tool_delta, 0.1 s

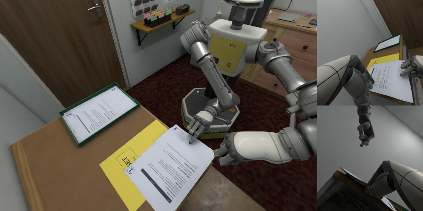R 116 545 272, -60 50 -62, -35 -86 -36, 0, tips 17 42 135, 19 56 136, 7 47 75, -11 44 66. L 167 405 153, -24 97 2, 97 25 -9, 0, tips 23 -48 87, 19 -51 134, 6 -47 80, -11 -43 72. Base. Camera 556, -3 76 65, 100 4 0

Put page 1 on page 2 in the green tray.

R499506495501500500500t502516494i502487495m500500498r500501497 L500500500t500499501i500500500m500500500r500500500
